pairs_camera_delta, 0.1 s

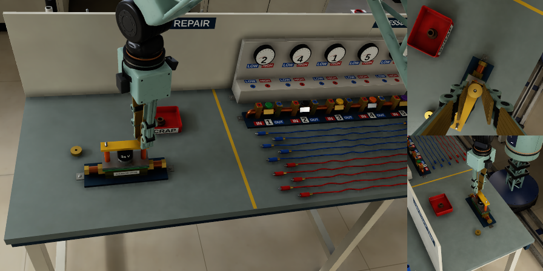R -157 -1 997, -12 69 71, 49 66 -56, 31. Camera 876, 12 -69 -71

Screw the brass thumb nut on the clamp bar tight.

position x=+0 y=+0 z=+0 rotation rx=-2.6 ry=+15.1 rz=+15.5 grip=-30
